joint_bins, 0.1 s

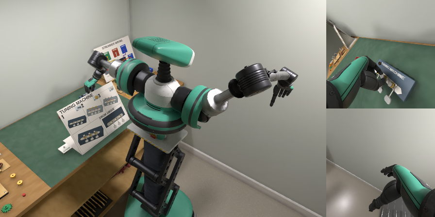R joints 15 147 -28 112 -28 35 163, 391 -450 419, 0 0 -100, 100 0 0, 96, tips 15 -12 123, 21 106 124, 4 106 125, -13 107 122, -28 104 102. L joints 0 91 -50 59 84 -69 129, 116 774 56, -1 0 -100, 89 -46 -1, 0, tips 15 -36 124, 16 -60 125, 7 -43 74, -10 -40 65, -21 -39 59. Torso joints 401. Base. Camera -746 -526 1092, 64 44 -62, 60 -80 5

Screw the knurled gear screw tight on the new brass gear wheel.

128 128 128 128 128 128 128 255 128 128 128 128 128 128 128 128 128 128 128 128 128 128 128 122 140 116 146 119 158 120 1 128 128 128 128 128 128 128 128 128 128 128 127 128 128 127 128 128 128 128
